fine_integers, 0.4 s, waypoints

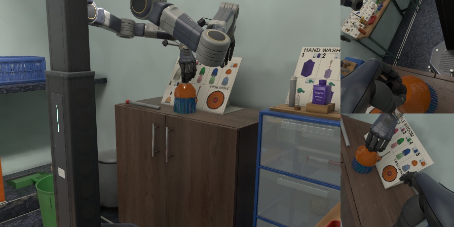R 431 -276 246, 0 0 -100, 77 63 0, 96, tips 15 -22 118, 21 115 118, 4 116 120, -12 116 116, -28 110 98. L 480 -27 168, 1 0 -100, 68 73 0, 25, tips 15 -26 124, 21 -64 125, 4 -68 125, -13 -60 122, -28 -61 109. Base. Camera -757 -1115 344, 71 68 -21, 69 -72 0
43058,-27573,24554,-13440,-28386,26,9600,1457,-2158,11783,2135,11518,11839,419,11601,11960,-1226,11619,11610,-2765,11035,9801,47964,-2710,16768,11464,29151,14,2532,1504,-2590,12375,2142,-6440,12541,424,-6803,12505,-1253,-5954,12194,-2774,-6146,10935,0,0,0

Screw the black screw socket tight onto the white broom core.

43097,-27687,24521,-13436,-28379,13,9600,1463,-2167,11781,2130,11522,11835,424,11605,11954,-1222,11624,11604,-2842,11311,9564,48153,-2857,16263,22061,22294,69,1061,1783,-6395,10687,1990,-4003,11557,426,-5453,12088,-1253,-5948,12196,-2770,-6116,10936,4,-7,-3
